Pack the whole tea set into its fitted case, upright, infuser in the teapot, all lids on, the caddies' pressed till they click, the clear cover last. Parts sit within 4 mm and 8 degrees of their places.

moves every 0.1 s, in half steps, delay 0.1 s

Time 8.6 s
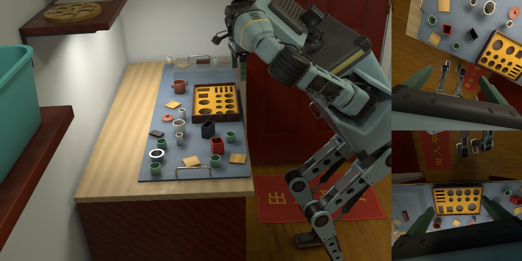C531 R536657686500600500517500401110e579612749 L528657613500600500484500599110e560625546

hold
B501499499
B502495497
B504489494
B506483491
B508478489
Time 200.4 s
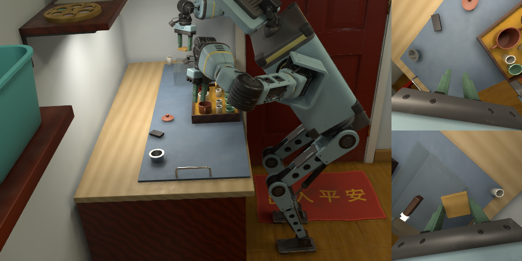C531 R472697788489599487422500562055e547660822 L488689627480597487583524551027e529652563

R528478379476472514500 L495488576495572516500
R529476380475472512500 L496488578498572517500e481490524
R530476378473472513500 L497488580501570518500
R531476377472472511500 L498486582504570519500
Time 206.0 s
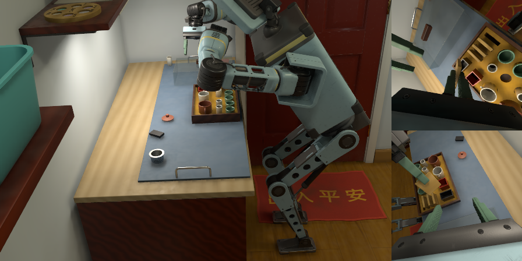C531 R482685740487581442402500522073e544663821 L502688711477586547538552423008e503651608

R439516624529534490500 L548500503477438479500
R439518624529532490500 L549502505480438477500
R441518623528532489500 L552502507481438474500
R441516623526532485500 L552510507484438472500
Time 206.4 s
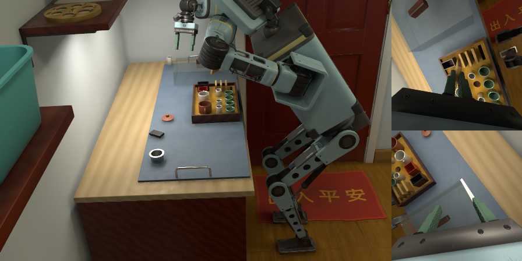C531 R470688767483592464410500544073e544661821 L512688711476595519576531443008e506639625

R441516623525532484500e465482474 L552524510488438470500e508494546
R443516619525532484500e458480466 L549548509493442472500
R446516616525532484500e450480457 L544568509495450475500
R453514600521528484500 L528570505497468483500
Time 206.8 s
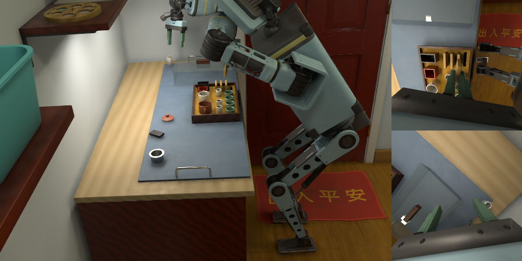C531 R458691794488598484423501564073e537658815 L523693713492600502598508482008e508638637

R459510583517522486500 L511562503501486493500
R467510567515518489500 L504550500501496497500
R473510554511514491500 L502534499
R481508536508510493500 L500518500
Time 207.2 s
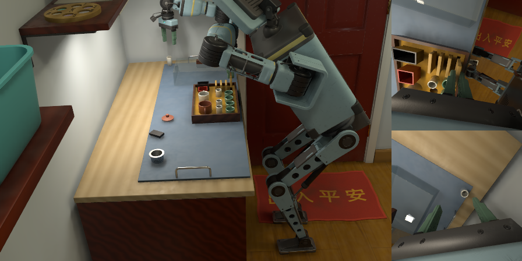C531 R450694813498600498436500577073e525655804 L527707714500600500600500497008e505645639

R490504515
hold
hold
L500500500
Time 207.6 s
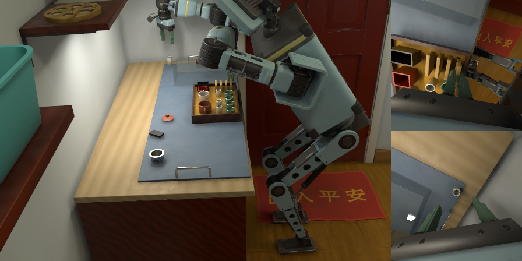C531 R447695817501600501439500579073e520655796 L527709714500600500600500497008e505646640

hold
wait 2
L500502500
L501506502
L501508502
